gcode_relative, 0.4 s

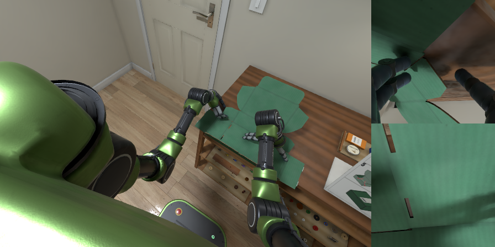R 584 -104 796, 10 0 -99, 8 100 1, 126, tips 0 -104 126, 12 103 128, -12 102 129. L 666 160 826, 27 -59 -76, 91 42 0, 56, tips 0 37 146, 12 -36 147, -12 -36 147. Base. Head 33 57. Camera 87 40 1550, 46 29 -84, 54 -84 0

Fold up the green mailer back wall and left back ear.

T1 M100 (thumb) 0.0 1.0 0.2
T2 G91 G1 X-28.0 Y-28.0 Z24.6 A0.0 B0.0 C0.0 S56.2
